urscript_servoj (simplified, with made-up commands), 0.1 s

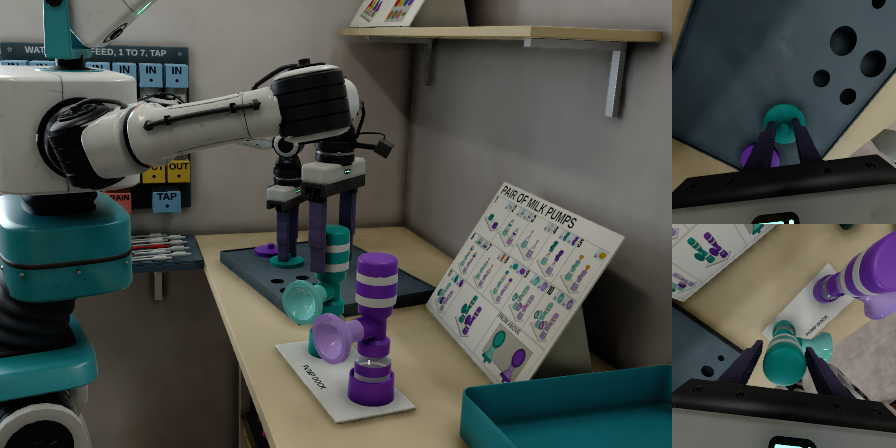R joints 111 49 -107 109 103 -85 -61, 432 -219 175, 0 0 -100, -87 -48 0, 78. L joints 84 31 -94 71 87 -81 -11, 565 212 48, 0 0 -100, -78 -63 -1, 32. Torso joints 379. Base. Camera -149 -1214 529, 49 83 -25, 87 -50 3
right: servoj([1.9371, 0.8490, -1.8673, 1.9037, 1.7915, -1.4811, -1.0684])
right: rq_move(100)
left: servoj([1.4623, 0.5453, -1.6426, 1.2337, 1.5198, -1.4205, -0.1943])
left: rq_move(191)
set_torso([0.379])
set_base([0.000, 0.000, 0.0000])

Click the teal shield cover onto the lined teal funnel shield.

right: servoj([1.9371, 0.8486, -1.8669, 1.9026, 1.7921, -1.4814, -1.0718])
right: rq_move(162)
left: servoj([1.4611, 0.5450, -1.6436, 1.2332, 1.5186, -1.4193, -0.1937])
left: rq_move(237)
set_base([0.000, 0.000, -0.0001])
